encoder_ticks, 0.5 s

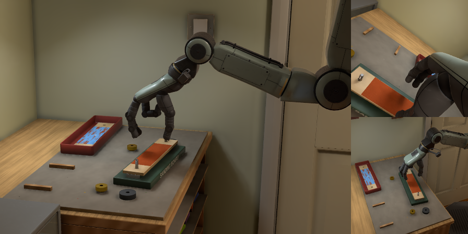R joints -19 1 109 -6 -74 8, 557 163 960, 0 -1 -100, 98 18 0, 65, tips 19 14 149, 31 98 150, 8 98 150, -13 49 79. Torso joints 798. Camera -190 1415 1407, 46 -85 -27, -88 -48 2
1830,2062,3290,1979,1208,2141,65,19,14,149,31,98,150,8,98,150,-13,49,79,798

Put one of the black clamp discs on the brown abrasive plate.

1784,2084,3264,2095,1213,1968,50,19,22,149,31,91,150,9,90,150,-13,49,79,798
